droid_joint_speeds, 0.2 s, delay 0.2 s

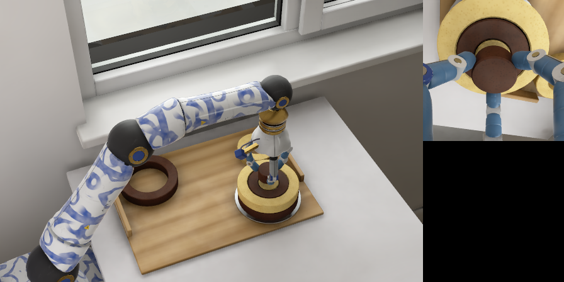R joints -2 34 -15 60 9 86 -74, 600 -60 116, 0 1 -100, 47 89 1, 44, tips 0 -29 146, 26 15 146, -26 15 146. Torso joints 434. Base. Camera -134 -906 1379, 39 57 -72, 82 -57 -1

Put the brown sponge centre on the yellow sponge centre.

[0.00, 0.00, 0.00, 0.00, 0.00, 0.00, 0.00, 0.80, 0.000, 0.000, 0.000, 0.000, 0.000, 0.000, 0.000, 0.000, 0.000, 0.000, 0.000, 0.000, 0.00]
